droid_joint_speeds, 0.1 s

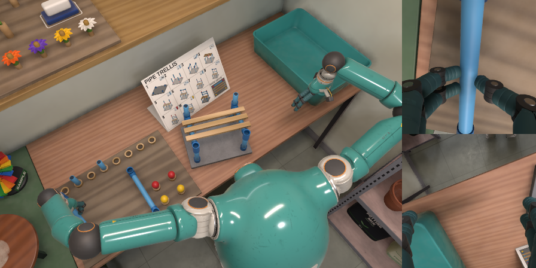R joints 90 96 -54 116 112 -101 -45, 375 -341 1099, 0 0 -100, 0 100 0, 126, tips 0 -75 146, 12 74 147, -12 74 147. L joints 64 118 -94 81 -56 59 -92, 246 707 903, 0 0 -100, 50 -86 0, 14, tips 0 15 143, 12 -16 145, -12 -16 145. Torso joints 465. Base. Camera -172 262 2093, 47 -11 -88, -27 -96 -3

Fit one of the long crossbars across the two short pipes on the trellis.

[-0.02, -0.01, -0.01, 0.00, -0.01, 0.01, 0.00, 0.00, 0.000, 0.000, 0.000, 0.000, 0.000, 0.000, 0.000, 0.000, 0.000, 0.77, 0.30, -0.23, 0.89, -0.66, 0.18, 1.17, 1.00, 0.000, 0.000, 0.000, 0.000, 0.000, 0.000, 0.000, 0.000, 0.000, 0.004, 0.000, 0.000, 0.00]
